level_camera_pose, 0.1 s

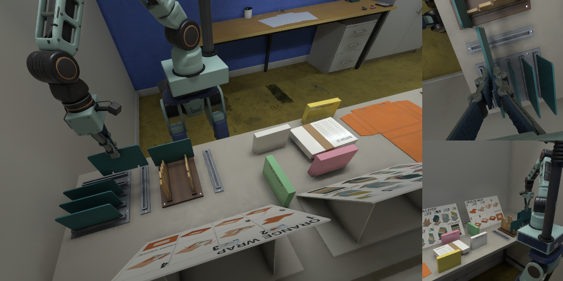R -349 442 385, 0 100 -1, 26 -1 -97, 3. Base. Camera 638, -6 73 68, 100 8 0
R413611346500600499526499403003 B500500500

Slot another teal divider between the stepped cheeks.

R425610350500600499526499403000
